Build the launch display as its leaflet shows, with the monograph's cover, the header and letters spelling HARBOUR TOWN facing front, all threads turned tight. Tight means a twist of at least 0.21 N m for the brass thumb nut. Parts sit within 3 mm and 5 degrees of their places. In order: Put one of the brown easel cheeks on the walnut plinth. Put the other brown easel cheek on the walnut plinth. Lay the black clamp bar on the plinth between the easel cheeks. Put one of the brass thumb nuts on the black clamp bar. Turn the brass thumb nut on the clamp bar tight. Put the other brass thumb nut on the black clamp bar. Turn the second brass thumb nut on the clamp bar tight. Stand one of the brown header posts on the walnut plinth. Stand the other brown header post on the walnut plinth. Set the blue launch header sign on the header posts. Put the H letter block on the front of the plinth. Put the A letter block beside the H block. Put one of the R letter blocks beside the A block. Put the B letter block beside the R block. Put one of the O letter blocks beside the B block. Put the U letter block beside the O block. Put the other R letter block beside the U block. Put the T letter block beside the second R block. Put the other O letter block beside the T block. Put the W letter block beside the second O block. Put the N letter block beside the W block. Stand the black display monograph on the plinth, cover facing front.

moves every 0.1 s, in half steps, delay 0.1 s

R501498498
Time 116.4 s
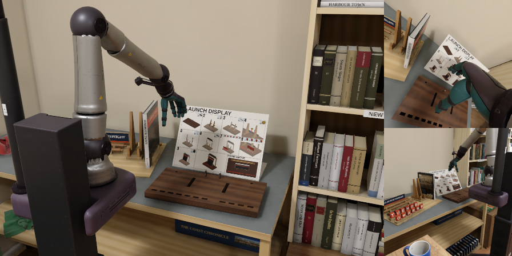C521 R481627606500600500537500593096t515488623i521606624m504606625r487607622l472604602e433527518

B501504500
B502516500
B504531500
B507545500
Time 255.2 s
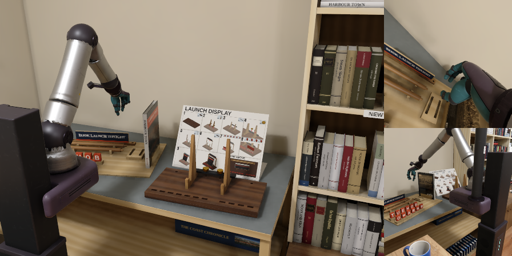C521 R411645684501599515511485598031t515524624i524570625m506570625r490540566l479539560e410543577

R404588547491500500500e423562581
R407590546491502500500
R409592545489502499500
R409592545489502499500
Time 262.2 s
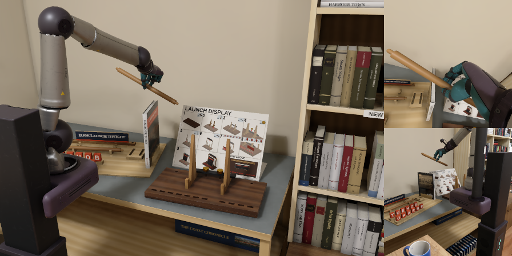C521 R458600639476587543551474582014t515531624i524560625m507560625r490543556l478542551e407527532

R635534463531528524500
R633536464531528524500
R633538464531528524500
R629540462531528524500
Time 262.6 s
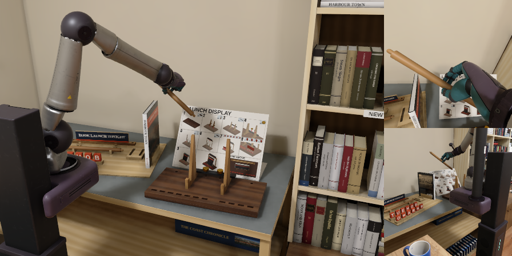C521 R481605634473574561567469567014t515531624i524560625m507560625r490543556l478542551e424531531

R628542459531528524500
R627544457533528525500
R626546454533528525500
R624546453533528525500e592574471
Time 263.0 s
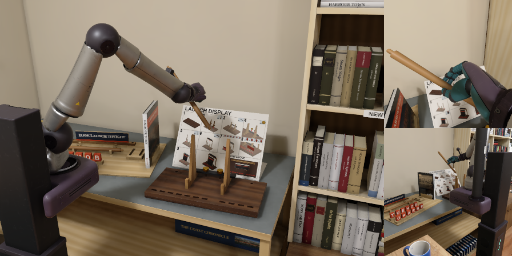C521 R503611628474558577581469550014t515531624i524560625m507560625r490543556l478542551e441540528

R622546450531528524500
R617548445531528524500
R614550442531528524500i498492497m499486493
R611552436531528524500
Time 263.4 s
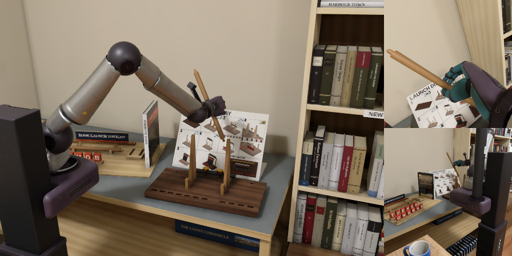C521 R524619621480539590592475531014t515531624i524560625m507560625r490543556l478542551e456553524

R608554432529528523500
R603556428529526523500
R600558426529526523500
R595566428527526522500
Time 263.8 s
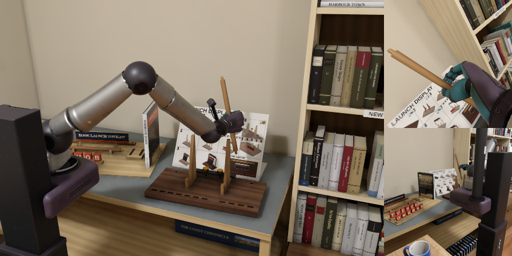C521 R544627610491521597598484512014t515531624i523560625m507560625r490543556l478542551e467567519

R589572430525524521500
R578580440523522518500
R564586451520518514500
R540582468513512511500
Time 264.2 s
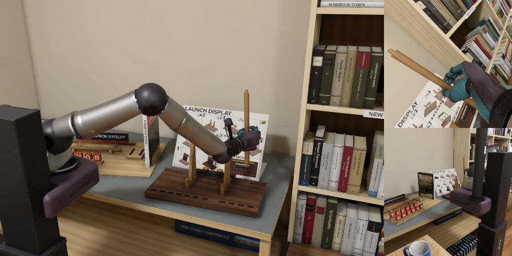C521 R560639599503506600600496498014t515531624i523560625m507560625r490543556l478542551e474582516

R518570482
R503544493
hold
hold
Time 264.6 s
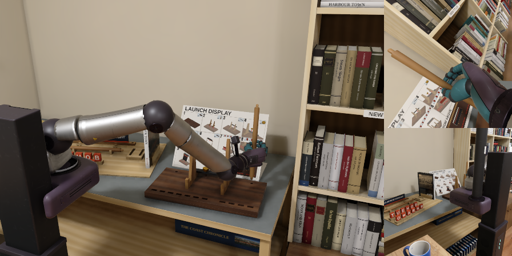C521 R566651595508500600600501492014t515531624i523560625m507560625r490543556l478542551e478594516

Ri499493498
hold
hold
hold
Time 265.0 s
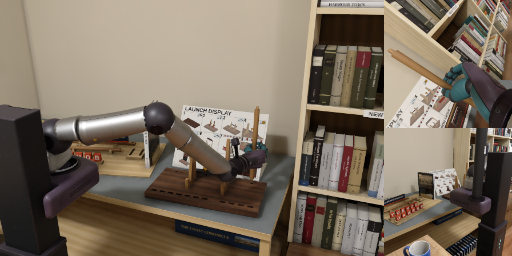C521 R566652595508500600600501492014t515531624i523561625m507560625r490543556l478542551e478595516

R496496500
R495496502
R493496501
hold
hold
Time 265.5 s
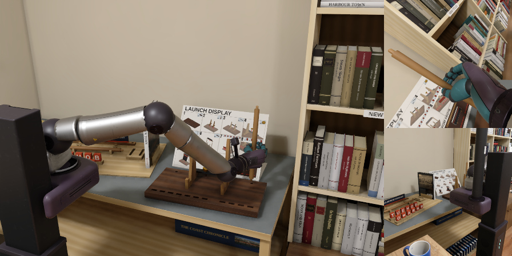C521 R566652595508500600600501492014t515531624i523561625m507560625r490543556l478542551e478594516

hold
Rt500522492l501499502
Rm499489495
Rl501498502
Rl501498501
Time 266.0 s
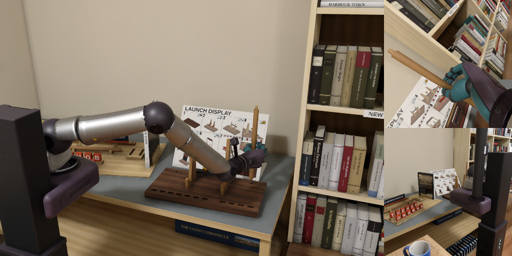C521 R565652595508500600600501492014t515531624i523561625m507560625r490543556l478541552e478594516

hold
Rl502498501
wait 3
R498500499
R498504499503502499500
R498510499
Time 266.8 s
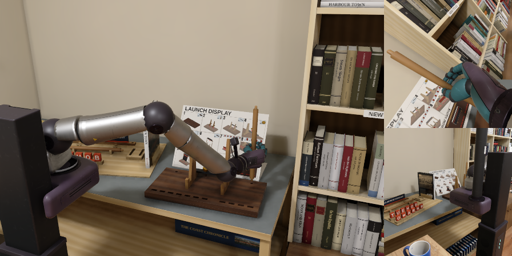C521 R565652595508500600600501492014t514531624i523561625m506560625r490543556l480538554e478594516

R498512499
R498512499
R496512498
R496512498
